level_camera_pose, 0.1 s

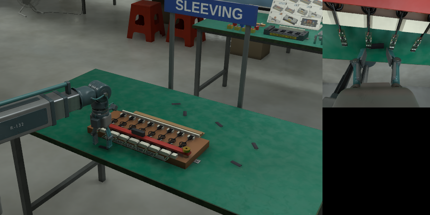R -228 874 1418, 0 100 0, 90 0 -43, 53. Base. Camera 903, 0 45 89, 100 -1 0
R443719605500600500590500457053 B500500500

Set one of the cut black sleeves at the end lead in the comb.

R443722604500600500591500459053
